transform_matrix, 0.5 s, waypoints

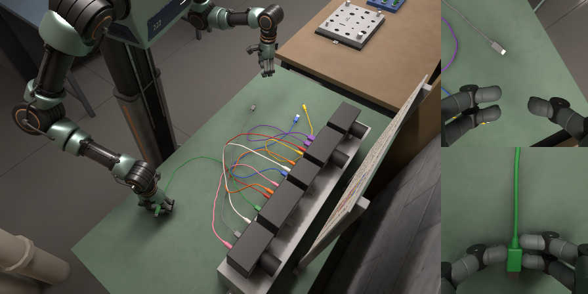R 220 -378 -1, 5 -1 -100, 93 35 5, 11, tips 0 -15 129, 12 13 130, -12 13 131. L 331 280 172, 0 0 -100, -64 77 0, 26, tips 0 22 130, 12 -21 130, -12 -21 130. Base. Camera 612 -620 954, -28 50 -82, 89 46 -2
right matrix: -0.351 0.935 0.054 0.220 0.936 0.352 -0.008 -0.378 -0.027 0.048 -0.998 -0.001; gripper: 0.011; thumb: 0.000 -0.015 0.129; index: 0.012 0.013 0.130; middle: -0.012 0.013 0.131
left matrix: -0.766 -0.642 0.004 0.331 -0.642 0.766 0.002 0.280 -0.004 -0.001 -1.000 0.172; gripper: 0.026; thumb: 0.000 0.022 0.130; index: 0.012 -0.021 0.130; middle: -0.012 -0.021 0.130
base: 0.000 0.000 0.000

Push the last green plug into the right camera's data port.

right matrix: -0.350 0.935 0.055 0.220 0.936 0.351 -0.007 -0.378 -0.026 0.049 -0.998 -0.002; gripper: 0.000; thumb: 0.000 -0.002 0.120; index: 0.012 0.001 0.124; middle: -0.012 0.000 0.124
left matrix: -0.766 -0.642 0.003 0.331 -0.642 0.766 0.002 0.280 -0.004 -0.001 -1.000 0.172; thumb: 0.000 0.021 0.130; middle: -0.012 -0.022 0.130
